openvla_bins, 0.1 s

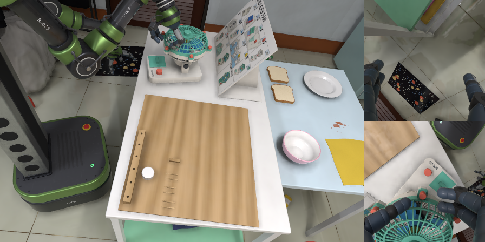R -61 -286 971, -13 57 81, -83 -51 23, 37, tips 0 -28 129, 12 26 131, -12 26 131. L -343 -327 1507, 21 41 89, -80 59 -8, 126, tips 0 75 145, 12 -74 147, -12 -74 147. Base. Camera 1578, 11 -61 -79

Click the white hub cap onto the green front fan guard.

128 132 121 131 134 127 98 128 128 128 128 128 128 128 128 128 128 128 128 128 128 128 255 128 128 128 128 128 128 128 128 128 128 128 128
